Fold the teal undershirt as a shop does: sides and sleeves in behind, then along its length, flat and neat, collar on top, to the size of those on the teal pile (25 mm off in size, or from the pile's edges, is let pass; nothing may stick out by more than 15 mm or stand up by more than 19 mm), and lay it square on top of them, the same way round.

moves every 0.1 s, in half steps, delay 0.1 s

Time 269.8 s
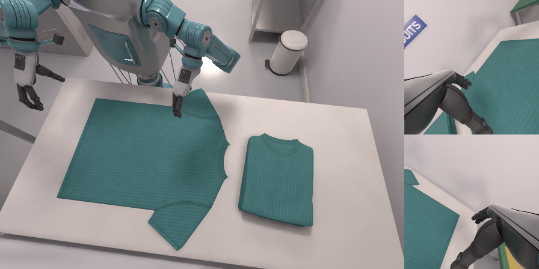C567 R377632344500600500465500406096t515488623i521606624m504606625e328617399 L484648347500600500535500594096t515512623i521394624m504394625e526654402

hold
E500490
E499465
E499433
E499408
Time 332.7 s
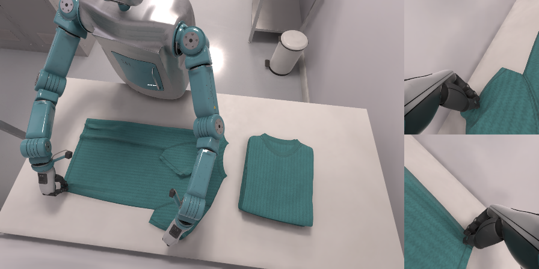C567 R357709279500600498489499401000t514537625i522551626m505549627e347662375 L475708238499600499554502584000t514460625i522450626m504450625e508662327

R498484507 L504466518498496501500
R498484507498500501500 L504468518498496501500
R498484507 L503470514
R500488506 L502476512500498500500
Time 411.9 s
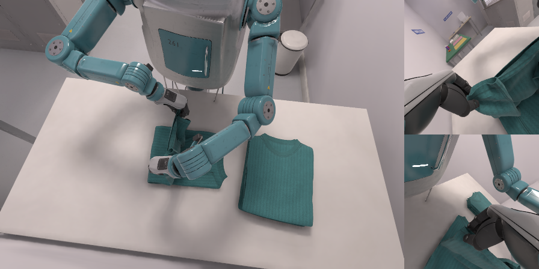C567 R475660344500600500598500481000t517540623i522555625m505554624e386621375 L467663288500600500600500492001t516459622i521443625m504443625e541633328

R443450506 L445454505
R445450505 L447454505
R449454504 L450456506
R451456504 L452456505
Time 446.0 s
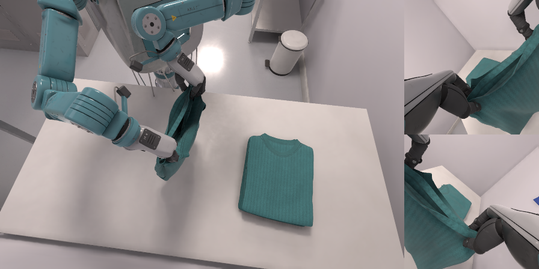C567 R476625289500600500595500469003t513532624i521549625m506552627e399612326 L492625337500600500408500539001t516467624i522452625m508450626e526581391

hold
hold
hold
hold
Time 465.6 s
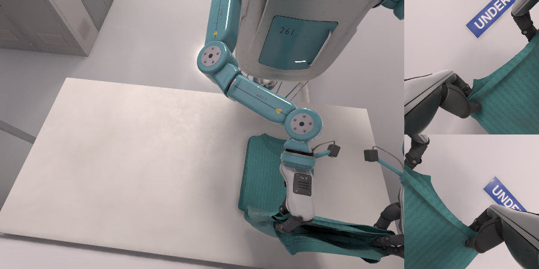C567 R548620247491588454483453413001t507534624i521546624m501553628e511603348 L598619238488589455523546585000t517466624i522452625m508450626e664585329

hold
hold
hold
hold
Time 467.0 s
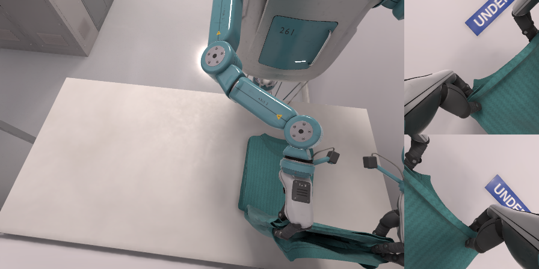C567 R547622243491589454482454413001t507534624i521546624m501553628e515602347 L597622233488588455524547585000t517466624i522452625m508450626e660586328

R498522488498502500500 L498520486
R499528494 L499526492500502500500
R500534502 L500534500
R503538510 L503538508
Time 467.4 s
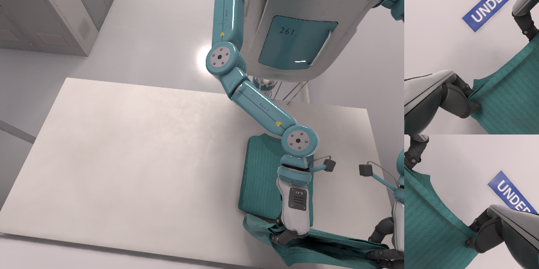C567 R547627241491588454481453414001t507534624i521546624m501553628e517604347 L597627231487588455525547585000t517466624i522452625m508450626e658589327

R504528518 L504530516
R506516528498500502500e475520507 L505516524498500502500e525508507
R505506538496500502500 L507508535496500502500
R508504543496500501500 L510506543496500501500
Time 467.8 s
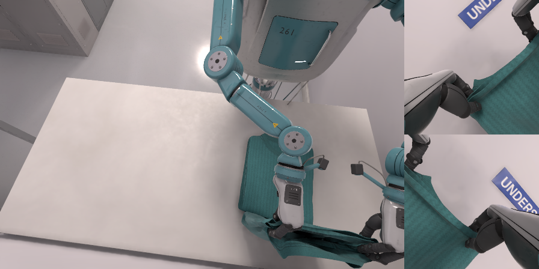C567 R548632244490588453482452414001t507534624i521546624m501553628e515608348 L598632234487588454524548585000t517466624i522452625m508450626e661592328

R510504545496500501500 L510506547496500501500
R508508545496500501500 L510506545496500501500
R508510543 L508510543496500501500
R507512541498500500500 L507510541
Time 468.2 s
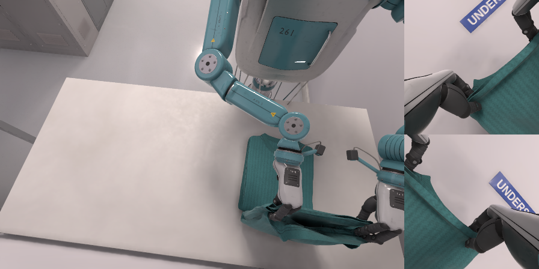C567 R550634255490586450482449416001t507534624i521546624m501553628e507615353 L600633244486586451524551583000t517466624i522452625m508450626e671596332

R507514539496500501500 L507514541498500502500e528510515
R509514539 L507514539496500502500e526510515
R507516537496500502500 L509518537496500501500
R506514533e487514512 L509516535496500501500
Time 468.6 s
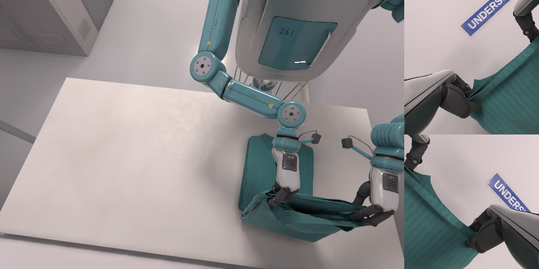C567 R551636262489585448482447417001t507534624i521546624m501553628e505619355 L601636252485585449523553582000t517466624i522452625m508450626e676598335

R506516531496500501500e489512511 L506518533496500501500
R506516529496500501500 L506518529496500501500
R506518529496500501500 L504518528
R505518526 L505516526498500502500
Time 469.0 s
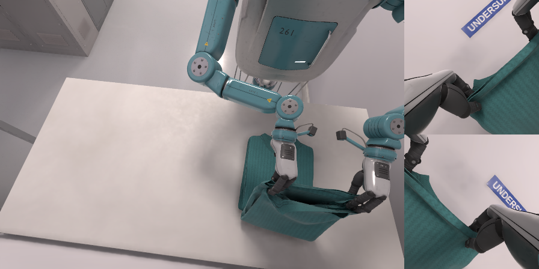C567 R553640270489583446483444419001t507534624i521546624m501553628e502623359 L603640259485583446523556580000t517466624i522452625m508450626e681602338

R505518524498500500500 L505516524496500502500
R505516522496500502500 L505516522496500501500
R502514518 L503514520
R502512516498500500500 L502514516498500500500
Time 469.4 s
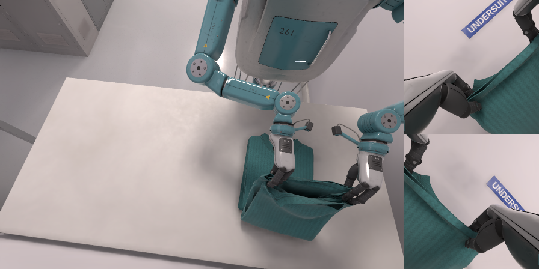C567 R554643274488582444483443420001t507534624i521546624m501553628e502626361 L604643264484582445522558579000t517466624i522452625m508450626e683605340

R502510512 L502512512
R503510510498502500500 L503510510498500500500
R503506506
L500502502
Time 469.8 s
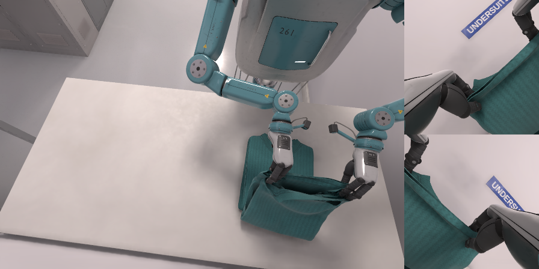C567 R554645277488581443483442421001t507534624i521546624m501553628e501628363 L605645266484581444522559578000t517466624i522452625m508450626e684607342

hold
hold
hold
hold
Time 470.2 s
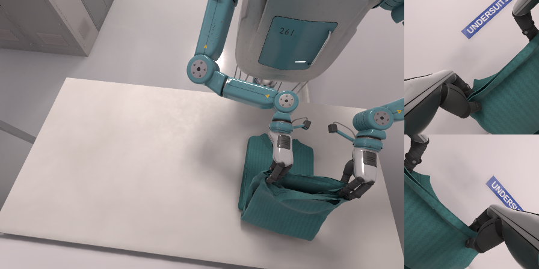C567 R554646277488581443483441421001t507534624i521546624m501553628e502628363 L605646267484581443522559578000t517466624i522452625m508450626e684607342

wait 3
R501504506498498500500 L501504506498500500500
R502508514 L502508514
R503514520496500501500 L504514518496500502500
R503516522 L507516519
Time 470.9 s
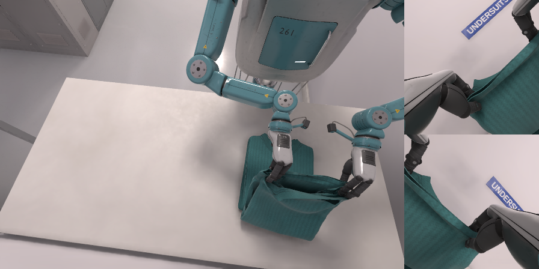C567 R555647279488580442484441421001t507534624i521546624m501553628e501629364 L605647269484580443522560577000t517466624i522452625m508450626e685609344

R505520524494500501500e495510509 L507520523496500501500e509510511
R505520524494500501500 L505520526494500501500e507512511
R504524528494500503500 L504524528492500503500e508518515
R506528531494500503500 L504528532492500503500
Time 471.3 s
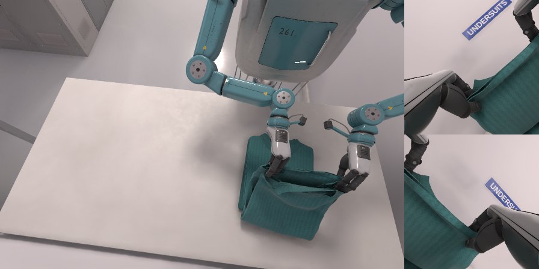C567 R556651284487578439484437424001t507534624i521546624m501553628e500632367 L606651273483578440521563575000t517466624i522452625m508450626e686612346

R506530533492500501500 L506530533494500501500
R506532533492500501500 L508532533494500501500
R507536535492500501500 L506536533492500503500
R509538537494500501500 L507538535492500503500
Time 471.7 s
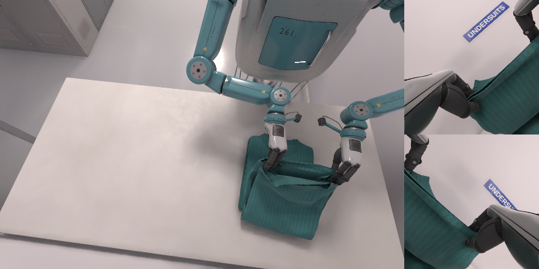C567 R557657291486574435485433427001t508534624i521546624m501553628e500637372 L607657280482574436520567572000t517466624i522452625m508450626e688617351

R507540537494500501500 L507540537492500501500
R507540535492500501500 L507540537492500501500
R507540535492500503500e507518519 L507540535492500503500
R509540535492500503500e509516519 L506540533492500503500
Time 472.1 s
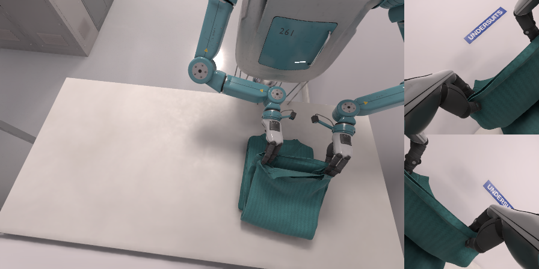C567 R559666298486571431485429431001t507534624i521546624m501553628e502642377 L609666288481570432519571568000t517466624i522452625m508450626e689623356

R507540535490500501500e511516521 L506540533492500501500
R506538533490500501500 L506540533492500501500
R506538531492500501500 L506540533492500503500
R506538531494500501500 L506538531492500503500e493518511
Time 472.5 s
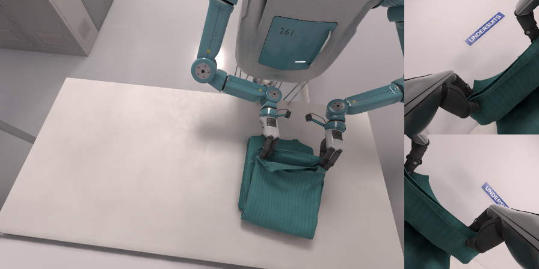C567 R560673305485566427486425435001t508534624i521546624m501553628e503644380 L610673294480567428518575564000t517466624i522452625m508450626e688626359

R506536529494500501500 L506534528492500501500
R506532528494500503500 L505532526494500501500
R505528526494500503500 L505530526496500501500
R503528526494500501500 L505528524496500502500
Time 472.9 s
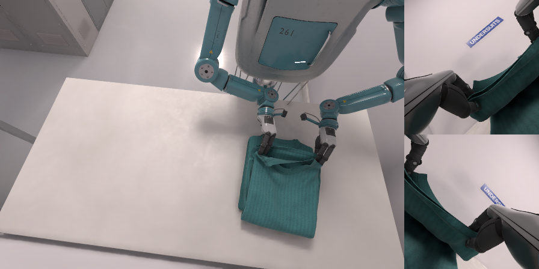C567 R562681311484562423488422439001t508534624i521546624m501553628e507648385 L612681301479562425517578560000t517466624i522452625m508450626e686631362

R503526522 L505526520496500502500
R504522518496500501500 L504522518496500501500
R504518516 L502518516496500501500
R502514514498500500500 L502516514
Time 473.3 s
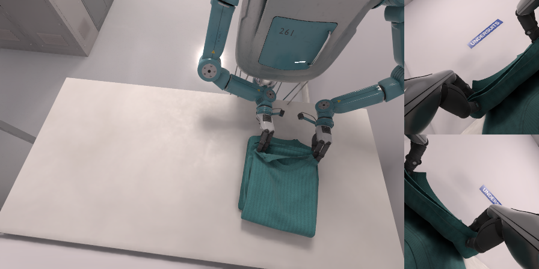C567 R563686316484559421488420442001t508534624i521547624m501553628e509650388 L613686305478560423516580557000t517466624i522452625m508450626e685634365

R501508508 L501508508
R500504502
hold
hold
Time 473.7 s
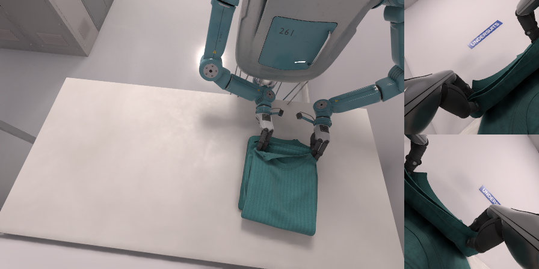C567 R563688317484559421488419442001t508534624i521547624m501553628e509650389 L613688306478559422516581557000t517466624i522452625m508450626e684635365

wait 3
R501500504498500500500 L501502504498500500500
R501502506 L501502508
R501504510498500500500 L501504510498500500500
R502504512496500501500 L504504512496500501500
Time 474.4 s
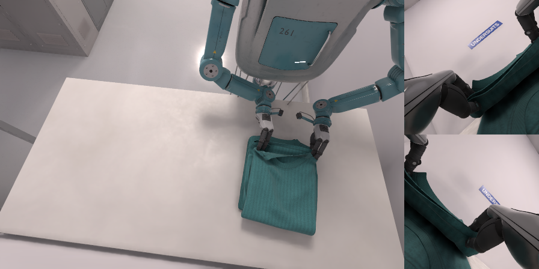C567 R563688318484558421488419443001t508534624i521547624m501553628e510651389 L613688307478558422516581556000t517466624i522452625m508450626e684636366

R502504514 L504504514496500501500
R502506514496498501500 L502504516496498501500
R504506516496498501500e504500499 L502506516496498501500
R502506516496498502500 L502506516496498501500
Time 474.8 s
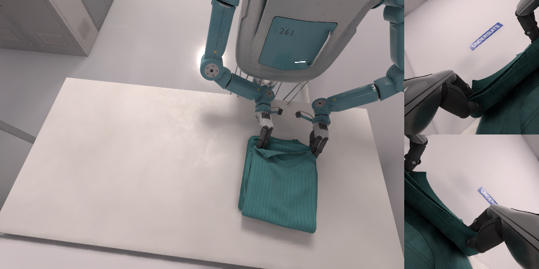C567 R563689320484556419488417445001t508534624i521547624m501553628e510651391 L614689310478556420515583554000t517466624i522452625m508450626e684637367

R502504512496500501500 L502506516496500502500
R502506512496500501500i497481490 L502504514496500502500
R501504510 L502504512
R501502508 L501504508498498500500
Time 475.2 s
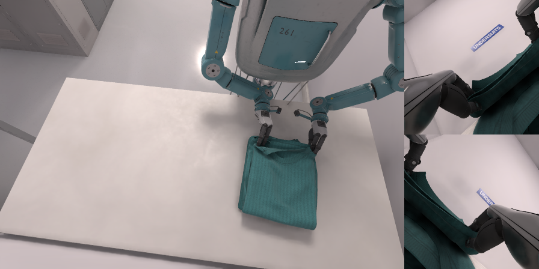C567 R564690323484554417490416447001t508535624i521547624m501553628e511652391 L614690313478554419514584552000t517466624i522452625m508450626e683638369

R501502504498500500500 L501502504
hold
hold
hold
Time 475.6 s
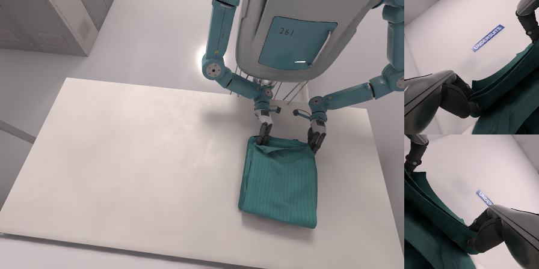C567 R564690324484553417490415448000t508534624i521547624m501553628e512652392 L614690314478553418513585552000t517466624i522452625m508450626e683639370

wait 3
R500500502 L500500502
R501500506 L501500506498500500500
R501500510 L501500510
R502500512498500500500 L502502512
R502500512 L502502512498500500500
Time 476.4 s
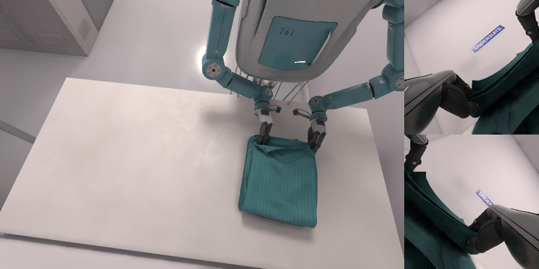C567 R564690325484553417490415448000t508534624i521547624m501553628e512652392 L614690315478553418513585551000t517466624i522452625m508450626e683639370

R502502512 L504500512
R501502510 L501500510
R501502508498500500500 L501500506
R501500504 L501500504
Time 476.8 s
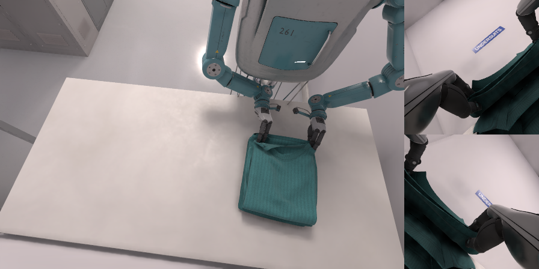C567 R565691327484552416490415449000t508534624i521547624m501553628e512653393 L615691317478552417513586550000t517466624i522452625m508450626e683639371

hold
hold
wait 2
Rt510529489i497485492m504486492 Lt502473489i497517491m497509494
Rt508513496i499500499m503498496 Lt500488496i499499500m496498498
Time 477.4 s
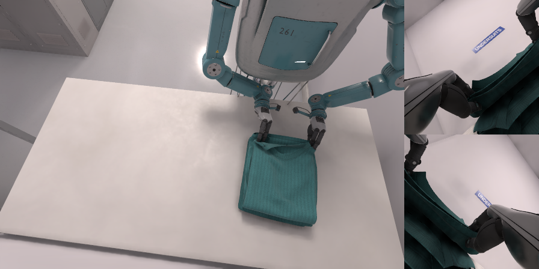C567 R565691327484551416490414450000t508534624i521547624m500553628e512653394 L615691318478552417513586550000t517466624i522452625m508450626e683639371

R500500502t507494500i500517501m502513498 Lt499505500i500482502m497484500
Rt507487501i500522501m503516498 Lt499512500i500483500m498482500
Rt506485501i499519500m502517498 Lt499515501i499480499m498482500
Rt502490500i499513499m502509498 Lt499510501i499489499m499490500
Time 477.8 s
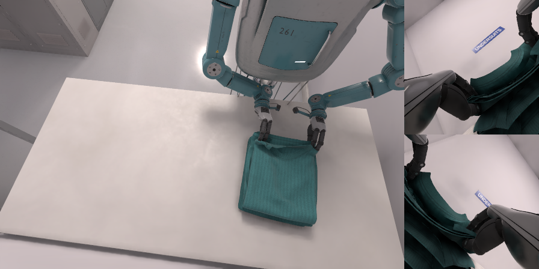C567 R565691328484551416490414450028t515525625i522567626m503569626e512653394 L615691318478552417513586550027t515475624i521434626m505432625e683639371

Rt500497500i499505500m501503500 Lt500503500i500495500m500496500
Ri500501500m500499500
Rt499501500 Lm500501500
hold
hold
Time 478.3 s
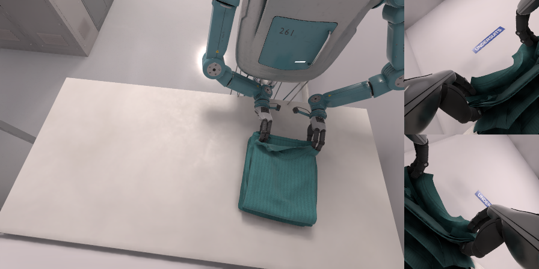C567 R565691328484551416490414450035t515522624i521572625m504572625e512653394 L615691318478552417513586550034t515478624i521429626m504429625e683639371

hold
R500498500 L500500502
hold
hold
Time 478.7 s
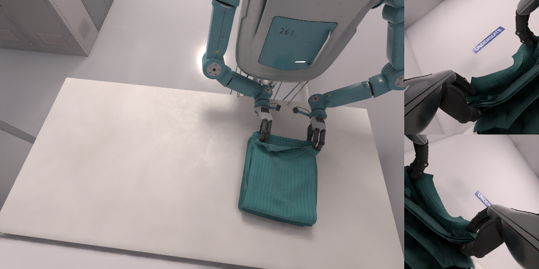C567 R565690328484551416490414450035t515522624i521572625m504572625e512653394 L615691318478552417513586550034t515478624i521429626m504429625e683639371

R500500502
hold
R500500502 L500498502
hold
hold
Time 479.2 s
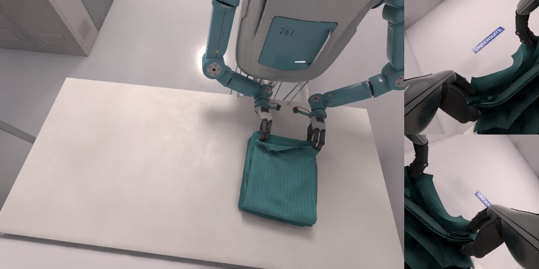C567 R565690328484551416490414450035t515522624i521572625m504572625e512653394 L615690318478552417513586550034t515478624i521429626m504429625e683639372

R500498502
L500500502
hold
hold
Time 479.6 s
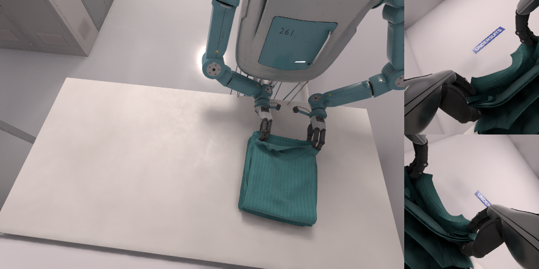C567 R565690328484551416490414450035t515522624i521572625m504572625e512653394 L615690318478552417513586550034t515478624i521429626m504429625e683639372

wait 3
R500500502 L500500502
R501500506 L503500506
R503500510502500500500 L503500508
R503500510 L501500510
R502500512 L502500512e504498498
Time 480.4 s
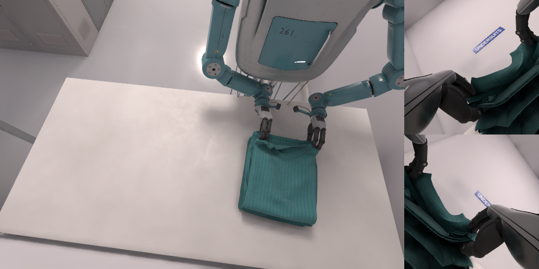C567 R565690329484552416490415449035t515522624i521572625m504572625e512653395 L616690319478552417513586550034t515478624i521429626m504429625e684639372

R502500514 L502500514502500500500e504496498
R502500516502500500500 L502500514
R504500516 L504500516502500500500
R502502516502500500500 L504500518
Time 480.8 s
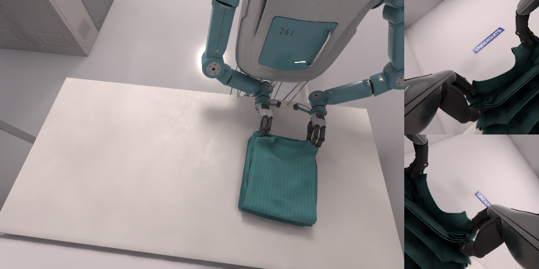C567 R566690332484553417490415448035t515522624i521572625m504572625e511654396 L616690322478553418513585551034t515478624i521429626m504429625e685639373

R504500516 L504500516
R502500514502500500500 L502500514502500500500
R504500514 L502500514
R504500514 L504500514
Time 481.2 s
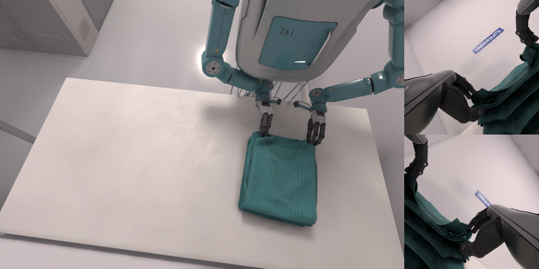C567 R566690336484554417490416447034t515522624i521572625m504572625e511654398 L617690326478554419513584552034t515478624i521429626m504429625e686639374

R504500512 L504500512
R501500508502500500500 L501500508502500500500
R501500506 L501500506
hold
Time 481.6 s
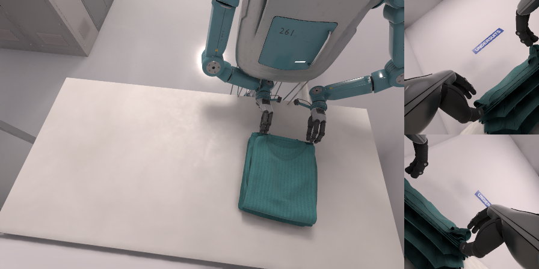C567 R567690338484554418490416447034t515522624i521572625m504572625e511654399 L617690328478554419514584553034t515478624i521429626m504429625e686639375

hold
R500500500
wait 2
R500496500 L500498500
R500492500502500500500 L500494500502500498500
R498488498504500499500 L502492498506500497500
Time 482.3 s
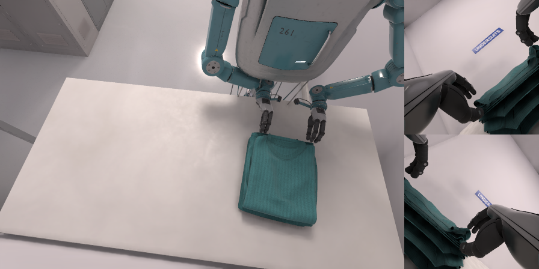C567 R567690338484555418489416446034t515522624i521572625m504572625e511654399 L617690328478555419514584553034t515478624i521429626m504429625e687638375

R498486496506500499500 L501490496506500499500
R498486496506500499500 L503488496506500499500
R499486496508500499500e491496489 L503488494508500499500
R499488494508500499500 L503490492508500497500
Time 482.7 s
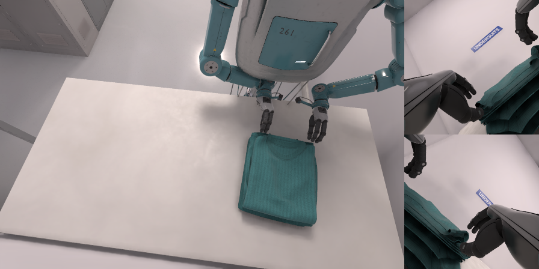C567 R566687338484559420489419443034t515522624i521572625m504572625e508653398 L618688328479559422515581557034t515478624i521429626m504429625e690636374

R497490492508500499500 L501492490508500497500
R494494489508500499500 L500496488508500499500
R496496486508500497500 L502498486506500499500
R498500482506502499500 L502500482506500499500
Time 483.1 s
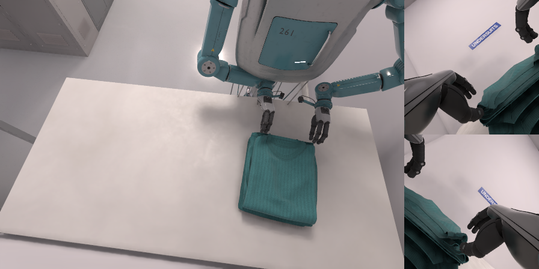C567 R566685336485563424488423438034t515522624i521572625m504572625e506653396 L618687325480564425516577561034t515478624i521429626m504429625e691634373

R497500478504500499500 L499500478506500499500
R497500476504500499500 L499500478
R497498476504500499500 L497500478504500498500
R497500478504500499500 L497502478
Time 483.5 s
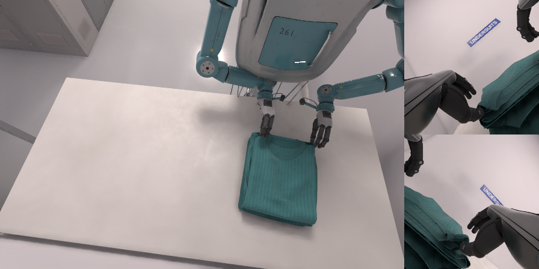C567 R565686331485566427487425435034t515522624i521572625m504572625e506652394 L618687321481566427516575564034t515478624i521429626m504429625e691633371

R497500478 L499502480
R497502480 L500502482
R498502482 L498500482e494496487
R498502486 L498500486
